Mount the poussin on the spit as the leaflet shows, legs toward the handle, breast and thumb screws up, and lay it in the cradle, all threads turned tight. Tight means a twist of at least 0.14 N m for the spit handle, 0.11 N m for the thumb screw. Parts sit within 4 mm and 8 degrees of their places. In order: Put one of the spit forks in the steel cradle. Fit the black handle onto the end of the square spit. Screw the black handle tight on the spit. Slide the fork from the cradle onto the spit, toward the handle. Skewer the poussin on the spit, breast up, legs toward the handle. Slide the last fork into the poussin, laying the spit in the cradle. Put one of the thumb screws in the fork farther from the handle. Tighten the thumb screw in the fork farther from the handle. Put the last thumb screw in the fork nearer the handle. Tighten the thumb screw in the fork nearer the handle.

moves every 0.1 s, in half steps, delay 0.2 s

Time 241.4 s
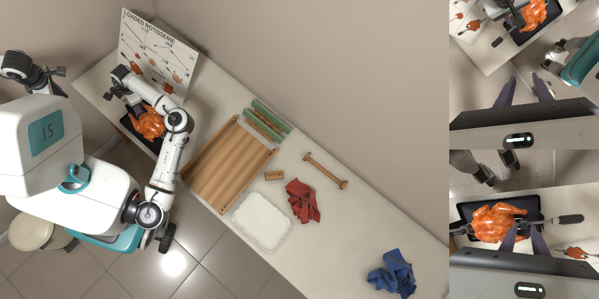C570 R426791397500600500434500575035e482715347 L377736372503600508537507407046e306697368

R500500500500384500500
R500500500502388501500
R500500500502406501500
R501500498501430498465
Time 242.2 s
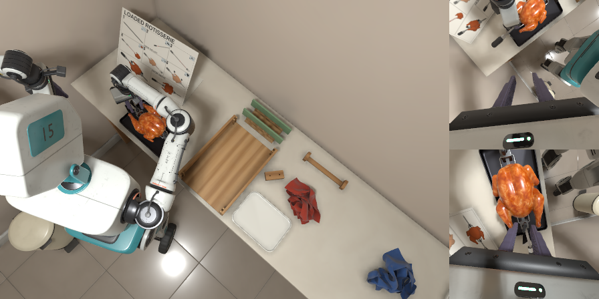C570 R426791397500600500411500455035e483719348 L377736372503600508537507407046e306698368

hold
R500500500500504500500
R500500500500524500500
R500500500500550500500e498492499
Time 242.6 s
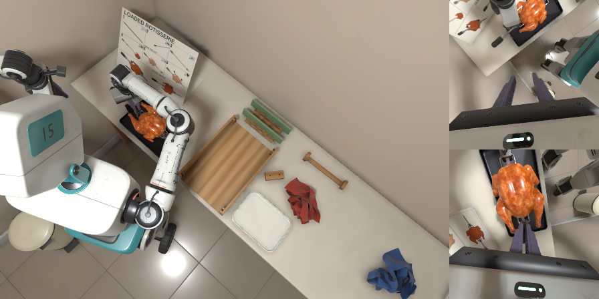C570 R426791397500600500410500456007e483719348 L377736372503600508537507407046e306698368

R500500500499578502500
R500500500499596502500
R500500500500604500500
R500500500500606500500e497482497
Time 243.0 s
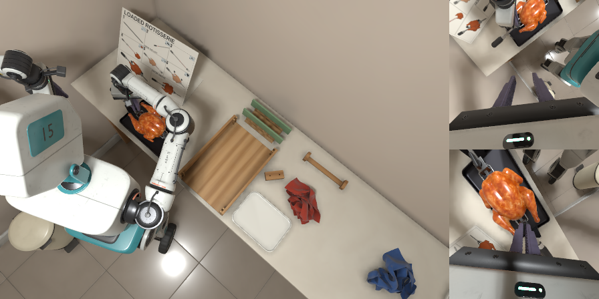C570 R426791397500600500400500500007e482717348 L377736372503600508537507407046e306697368

R500500500499606502500
R500500500499606502500
R498500499500606500500
R498500501500606500500
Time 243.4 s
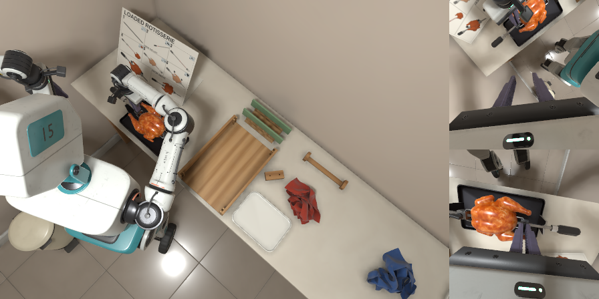C570 R426791397500600500430500572007e482715347 L377736372503600508537507407046e306698368

R499500502500606500500
R499500502502608501500
R499500502502608501500e497480495
R499500502502604501500
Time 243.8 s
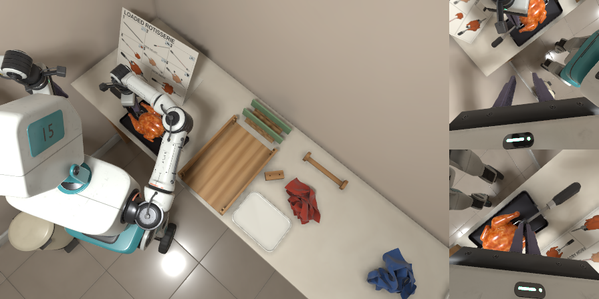C570 R426791397500600500504500600007e481712347 L378736372503600508537507407046e306697368

R499500502500586500500
R499500502500564500500
R499500502502536501500
hold
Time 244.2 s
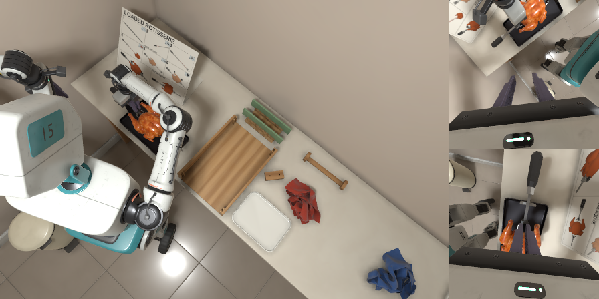C570 R426791397500600500567500574007e480709347 L377736372503600508537507407046e306697368

hold
R501500502500510500500
R501500502500516500500
R499500502502512501500
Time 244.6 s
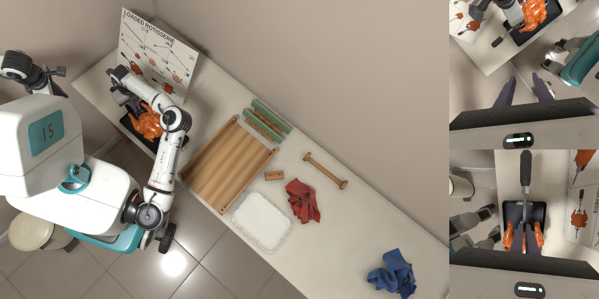C570 R426791397500600500575500566007e480708346 L377736372503600508537507407046e306697368

hold
hold
R501500502500502500523
hold
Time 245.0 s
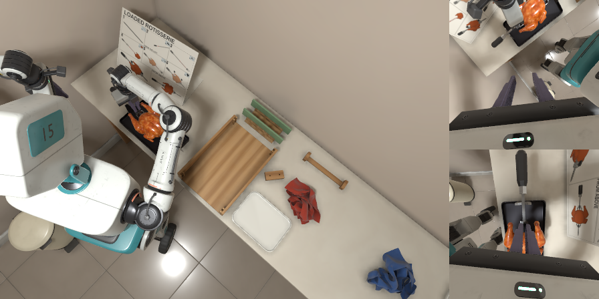C570 R426791397500600500579500562007e480708346 L378736372503600508537507407046e306697368

hold
hold
hold
hold
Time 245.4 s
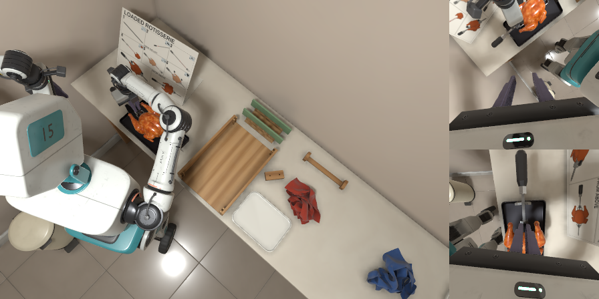C570 R426791397500600500579500561017e479708346 L377736372503600508537507407046e306697368

hold
hold
R500460500
R500418500
R500402500
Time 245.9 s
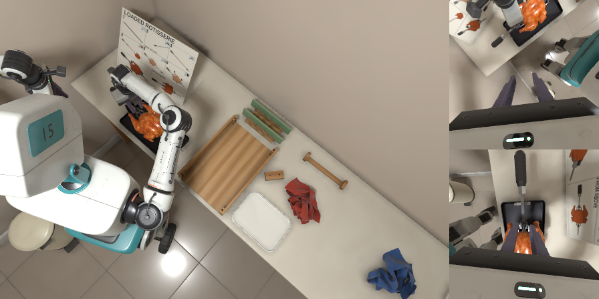C570 R426791397500600500579500561030e479708346 L377736372503600508537507407046e306697368

R499412498
R498446499
hold
R500500500
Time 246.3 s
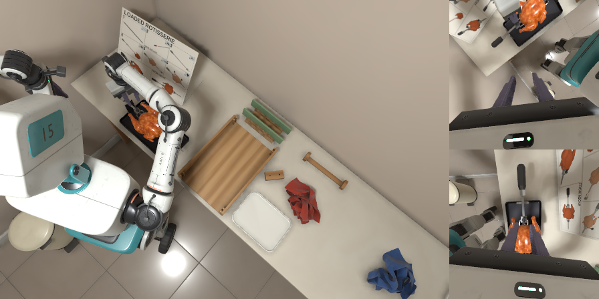C570 R426772397500600501579500561030e479700343 L377736372503600508537507407046e306697368

hold
hold
hold
hold
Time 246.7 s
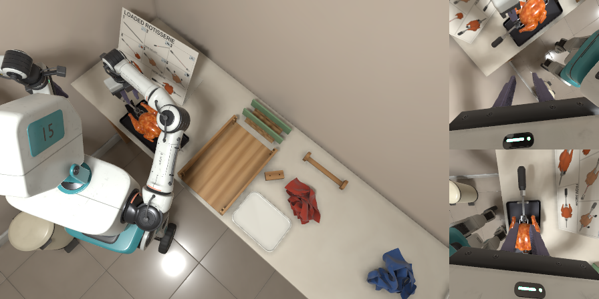C570 R426770397500600500579500561030e478699343 L377736372503600508537507407046e306698368

hold
hold
hold
hold
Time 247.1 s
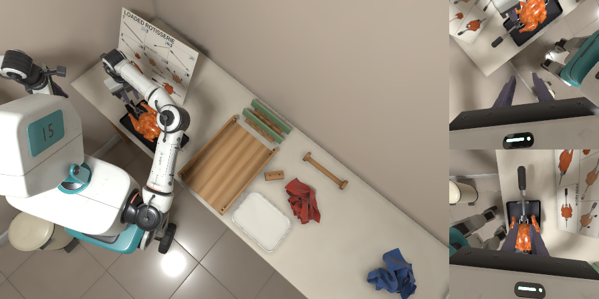C570 R426770397500600500579500561030e478699343 L377736372503600508537507407046e306697368

hold
hold
hold
hold
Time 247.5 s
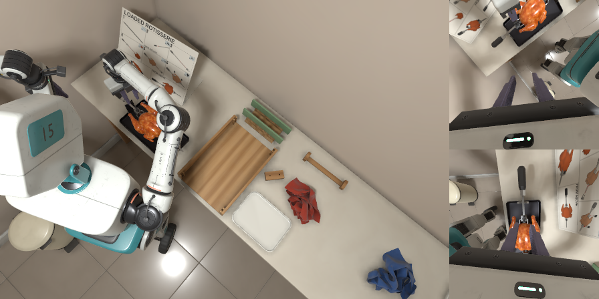C570 R426770397500600500579500561030e478699343 L377736372503600508537507407046e306697368

done
